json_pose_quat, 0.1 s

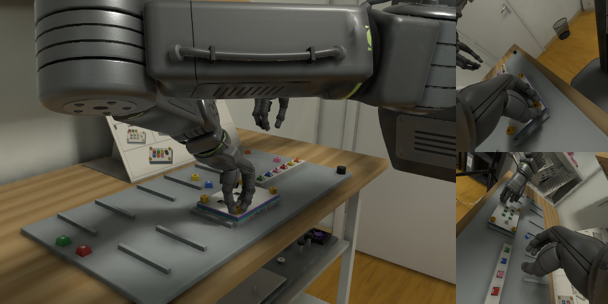R 443 -129 139, 0 0 -100, 35 94 0, 21, tips 12 22 105, 20 56 105, 5 56 105, -8 34 56, -18 33 50. L 356 117 49, 0 0 -100, 9 100 0, 8, tips 13 -27 104, 21 -49 105, 6 -48 105, -8 -34 55, -18 -33 49. Base. Camera -41 673 361, 58 -76 -30, -79 -61 3
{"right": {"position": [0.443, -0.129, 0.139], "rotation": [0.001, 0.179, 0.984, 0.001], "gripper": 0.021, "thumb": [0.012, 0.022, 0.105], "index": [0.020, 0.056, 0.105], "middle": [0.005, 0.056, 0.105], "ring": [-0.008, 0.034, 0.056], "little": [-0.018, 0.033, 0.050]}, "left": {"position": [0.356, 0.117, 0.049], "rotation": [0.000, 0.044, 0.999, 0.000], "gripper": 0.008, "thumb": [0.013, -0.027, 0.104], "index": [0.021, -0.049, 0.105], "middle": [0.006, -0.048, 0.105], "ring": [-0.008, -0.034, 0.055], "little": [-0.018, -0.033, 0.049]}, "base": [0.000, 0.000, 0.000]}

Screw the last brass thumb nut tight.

{"right": {"position": [0.442, -0.129, 0.139]}, "left": {"position": [0.355, 0.117, 0.048], "rotation": [0.000, 0.045, 0.999, 0.000], "gripper": 0.000, "thumb": [0.009, -0.038, 0.101], "index": [0.020, -0.040, 0.103], "middle": [0.008, -0.046, 0.103], "little": [-0.017, -0.033, 0.048]}}
